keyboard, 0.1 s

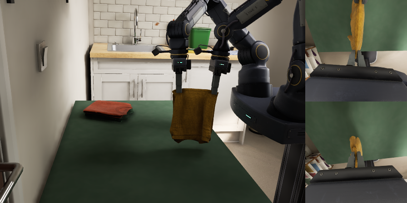R 114 305 1064, 6 99 -13, 1 13 99, 6. L 250 305 1063, -7 99 -12, 2 12 99, 7. Base. Camera 551, 1 32 95, 100 -4 0

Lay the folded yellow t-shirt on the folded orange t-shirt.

R> a2 r6 w3 e3 x1 L> a3 r7 s4 e3 x1
